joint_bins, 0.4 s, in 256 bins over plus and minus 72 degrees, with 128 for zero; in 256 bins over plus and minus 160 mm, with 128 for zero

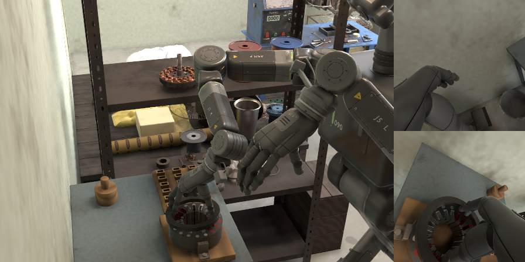R joints 91 28 -109 110 53 -84 115, 454 -100 99, -8 4 -100, 90 -43 -8, 87, tips 16 3 127, 23 105 124, 7 105 126, -10 40 66, -21 39 59. L joints 105 55 -62 113 82 -103 54, 424 240 431, 0 0 -100, -100 0 0, 96, tips 15 12 123, 21 -106 124, 4 -106 125, -13 -107 122, -28 -104 102. Torso joints 350. Camera 806 901 964, -29 -81 -50, -94 34 0

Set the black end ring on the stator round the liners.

127 127 127 126 128 127 127 255 128 128 128 128 129 127 127 129 127 128 128 128 128 128 128 128 128 128 128 128 128 128 255 128 128 128 128 128 128 128 128 128 128 128 128 128 128 128 128
